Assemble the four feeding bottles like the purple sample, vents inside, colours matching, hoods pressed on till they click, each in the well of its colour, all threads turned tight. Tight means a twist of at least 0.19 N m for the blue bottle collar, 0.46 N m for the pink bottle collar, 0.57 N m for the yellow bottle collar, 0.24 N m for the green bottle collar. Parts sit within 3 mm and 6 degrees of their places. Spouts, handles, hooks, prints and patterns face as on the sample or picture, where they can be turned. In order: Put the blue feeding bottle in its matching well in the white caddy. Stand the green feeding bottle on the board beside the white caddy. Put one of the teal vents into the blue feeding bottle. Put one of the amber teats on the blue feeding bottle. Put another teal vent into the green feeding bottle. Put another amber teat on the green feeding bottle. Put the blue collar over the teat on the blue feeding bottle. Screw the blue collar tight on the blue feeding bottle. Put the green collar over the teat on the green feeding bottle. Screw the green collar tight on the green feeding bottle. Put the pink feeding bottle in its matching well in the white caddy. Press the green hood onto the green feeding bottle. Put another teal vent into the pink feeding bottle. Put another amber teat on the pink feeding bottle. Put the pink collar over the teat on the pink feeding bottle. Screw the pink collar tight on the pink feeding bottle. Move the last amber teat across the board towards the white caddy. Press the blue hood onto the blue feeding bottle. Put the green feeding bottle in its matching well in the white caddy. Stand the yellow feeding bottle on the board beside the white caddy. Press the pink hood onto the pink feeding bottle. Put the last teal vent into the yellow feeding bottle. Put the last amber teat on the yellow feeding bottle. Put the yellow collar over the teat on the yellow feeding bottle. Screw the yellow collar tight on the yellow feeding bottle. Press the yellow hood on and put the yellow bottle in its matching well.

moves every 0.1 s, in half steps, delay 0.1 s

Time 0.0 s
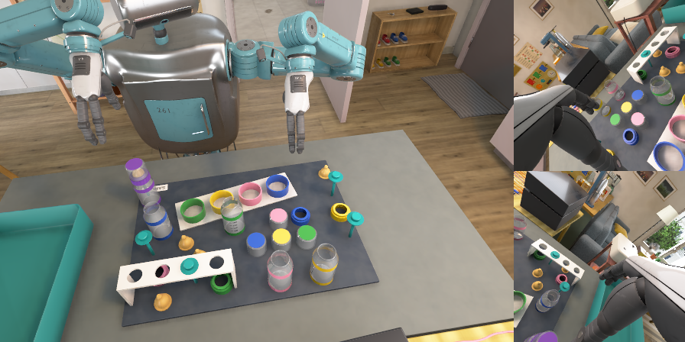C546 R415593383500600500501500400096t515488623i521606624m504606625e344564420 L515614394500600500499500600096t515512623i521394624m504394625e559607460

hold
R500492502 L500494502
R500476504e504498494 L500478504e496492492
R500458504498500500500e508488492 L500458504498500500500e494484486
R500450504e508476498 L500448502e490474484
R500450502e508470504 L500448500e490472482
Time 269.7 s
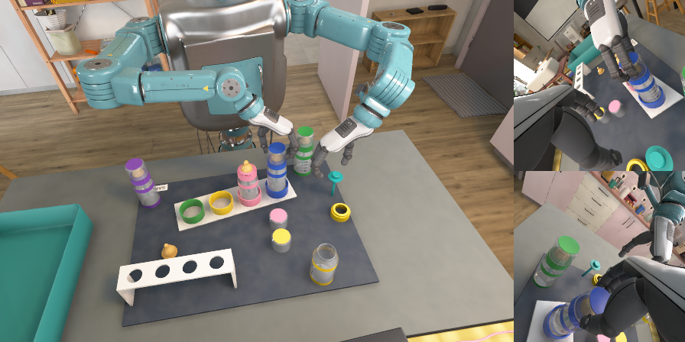C546 R506636401500600500600500490042t515517624i521573625m503574625e410584403 L538633383500600500591500542061t515491624i521416626m504416625e583592458

R498500498500408502500e532558497
R498500502500400502500
R498502500500394502500
R498500500500392500500
R498500500500414500500
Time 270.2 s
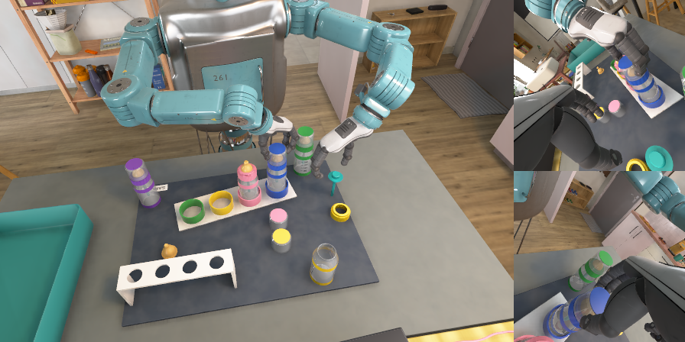C546 R505636401500600501570500571042t515517624i521573625m503574625e425595404 L538633383500600500591500542061t515491624i521416626m504416625e583592457

R500500500498452500500
R498502498498474500500
R498504498498476500500
R500508500498478502500
R502512500498488502500
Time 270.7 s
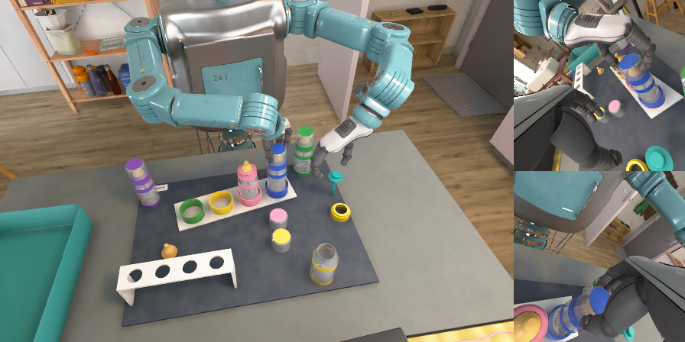C546 R505637401500600500543500590042t515517624i521573625m503574625e435595407 L538633383500600500591500542061t515491624i521416626m504416625e583592457

R500510498498496500500e504496502
hold
hold
hold
hold
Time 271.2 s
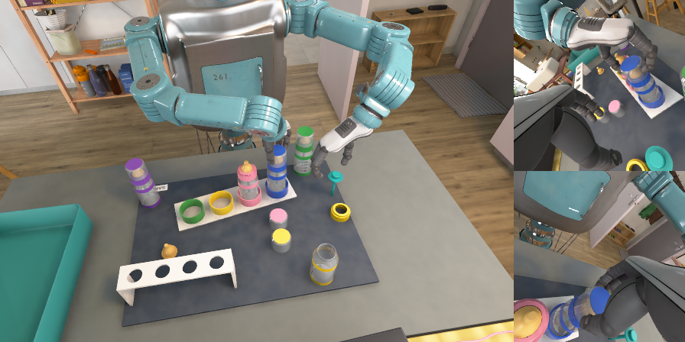C546 R505638401500600500542500591042t516517624i521574625m503574625e435594407 L538633383500600500591500542061t515491624i521416626m504416625e583592457

R500502500500500500500t502529493i500483496m501491497
Rt500509499i500495499m500497499
Rt500499500i500501500m500501500
Rt500499500i499501500m500501500
Rt500499500i500502500m500502500
Rt500499500i500502500m500503500
R500500500t500494499i500507500m500506500
Rt500491499i500510500m500510500
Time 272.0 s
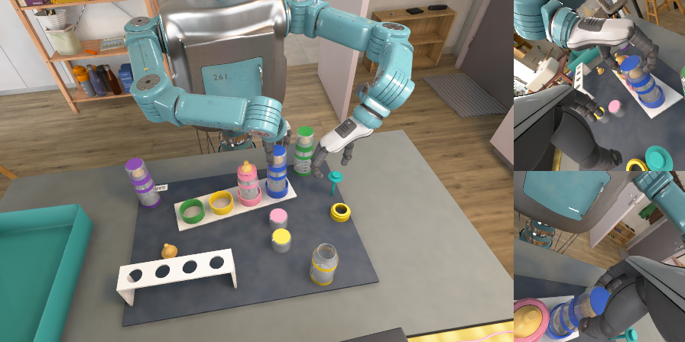C546 R505638401500600500542500591050t515513624i521578625m503578625e435595407 L538633383500600500591500542061t515491624i521416626m504416625e583592457

Rt500494500i500508500m501507500
Rt500498500i500504500
R500496500
R500486500
R502468500
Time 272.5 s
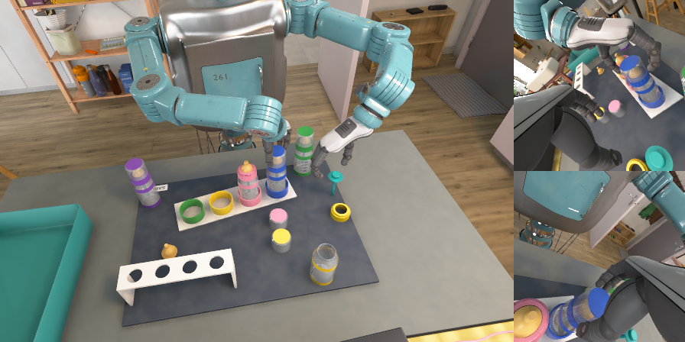C546 R505637401500600500542500591063t515508624i521585625m504585625e435594407 L538633383500600500591500542061t515491624i521416626m504416625e583592457

R504444504500498500500
R512428514500496500500
R533430533500494500500e532448513
R553446553500494500500e548442521
R567468565500494500500e555454531
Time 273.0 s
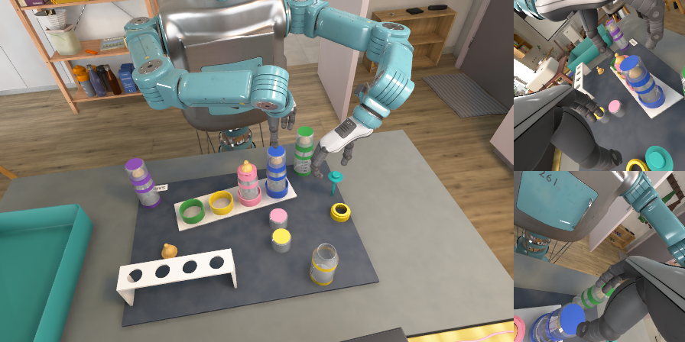C546 R512621407500600500538500592063t515508624i521585625m504585625e442583409 L538633383500600500591500542061t515491624i521416626m504416625e583592457

R569492567500494500500e559480535
R563520561500494500500e557504533
R551538549500494500500
R531540529
R512532512
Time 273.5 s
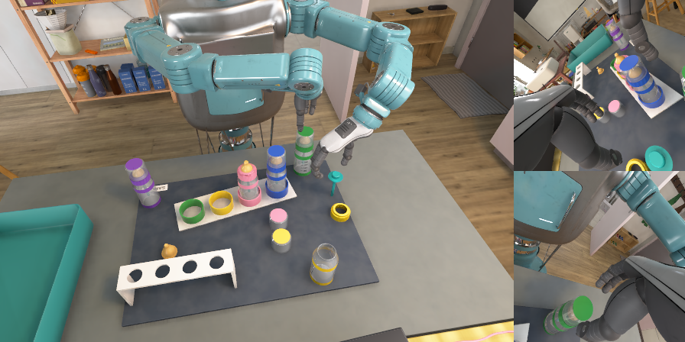C546 R526625421500600500534500594063t515508624i521585625m504585625e455583417 L538633383500600500591500542061t515491624i521416626m504416625e583592457

R502518502
hold
hold
R500502500
R498512500500498500500
R498526500
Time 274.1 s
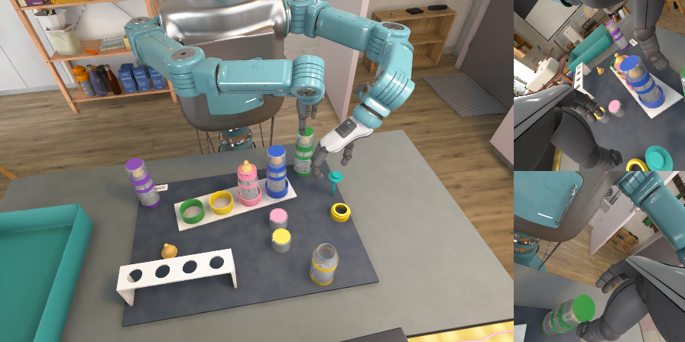C546 R526629421500600500533500594063t515508624i521585625m504585625e455585417 L538633383500600500591500542061t515491624i521416626m504416625e583592457

R498540500
R500546500
R500540500
R500526500
R500514500
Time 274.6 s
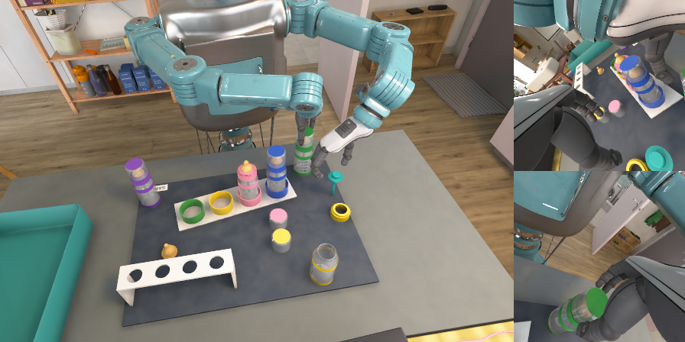C546 R526638421500600500533500594063t515508624i521585625m504585625e454591416 L538633383500600500591500542061t515491624i521416626m504416625e583592457

hold
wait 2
Rt500507500i500494500m500495500 Lt500498500
Lt500489500i500506500m500503500
Rm500495500 Lt500497500i500502500m500502500
Rt500505500i500495500m500495500 Lt500491500i500505500m500503500
